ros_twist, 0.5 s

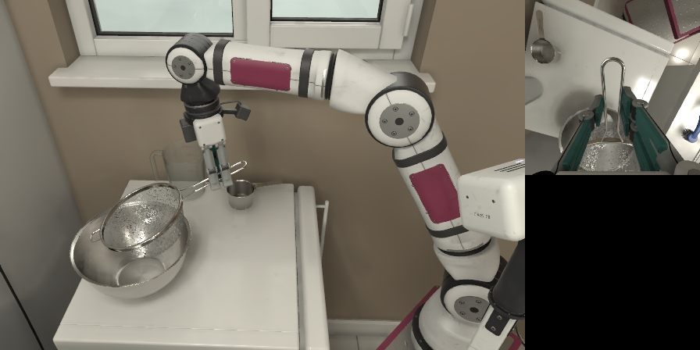R 791 252 284, -9 -8 -99, -91 42 5, 25. Camera 235 644 791, 59 -54 -60, -68 -73 0

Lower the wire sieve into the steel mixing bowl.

twist: {linear: {x: -0.001, y: 0.049, z: -0.056}, angular: {x: -0.15, y: -0.03, z: -0.47}}
gripper: {position: 0.000}
